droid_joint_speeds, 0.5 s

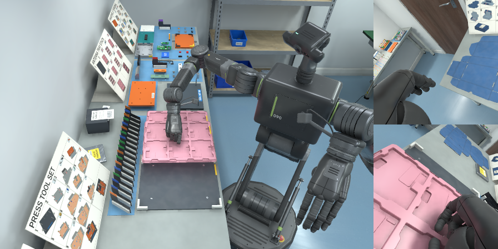R joints 104 116 -116 122 101 -49 -36, 270 -422 85, -1 4 -100, 81 58 1, 5, tips 18 33 106, 18 60 108, 6 45 63, -10 42 56, -22 41 51. L joints 109 18 -52 56 56 -104 28, 605 165 488, 0 0 -100, -100 0 0, 96, tips 15 12 123, 21 -106 124, 4 -106 125, -13 -107 122, -28 -104 102. Torso joints 291. Base. Camera 1109 106 1095, -64 -37 -67, -53 85 4

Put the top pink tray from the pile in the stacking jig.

[-0.08, -0.87, -0.05, -0.15, -0.36, 0.37, 0.87, 1.00, 0.000, 0.000, 0.000, 0.000, 0.000, 0.000, 0.000, 0.000, 0.000, 0.000, 0.000, 0.000, 0.000, 0.000, 0.000, 0.00, 0.00, 0.00, 0.00, 0.00, 0.00, 0.00, 0.00, 0.000, 0.000, 0.000, 0.000, 0.000, 0.000, 0.000, 0.000, 0.000, 0.000, 0.000, 0.000, 0.000, 0.000, 0.000, 0.000, 0.000, 0.000, 0.000]
